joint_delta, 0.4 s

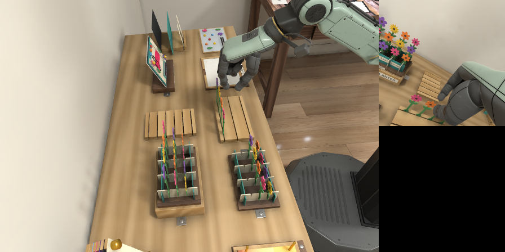R joints -16 -1 122 -7 -78 11, 558 131 179, 12 3 -99, 99 8 12, 3, tips 19 40 148, 21 73 150, 8 52 89, -14 48 80. Torso joints 740. Base. Camera 532 702 658, 18 -63 -75, -98 -21 -6

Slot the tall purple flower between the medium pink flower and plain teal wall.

R628532443586530384500t500500500i500500499m499500499r500500500 B500500500
